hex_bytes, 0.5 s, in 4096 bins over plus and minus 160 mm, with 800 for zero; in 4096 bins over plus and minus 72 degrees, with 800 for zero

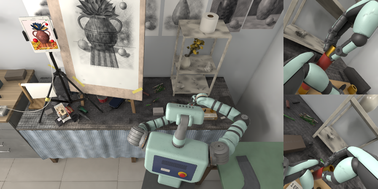R 418 1234 999, 1 100 3, -1 -2 100, 9, tips 14 29 104, 21 50 104, 5 53 105. L 458 1285 996, 99 15 1, 2 -6 -100, 81, tips 13 10 103, 18 -89 104, 3 -90 105. Base. Camera 1382, 0 75 66, 100 0 0

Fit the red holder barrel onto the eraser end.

800800800800800800FFF8008008008008008008008008007FB8058157FC80F801000800800800800800800800800800800800800
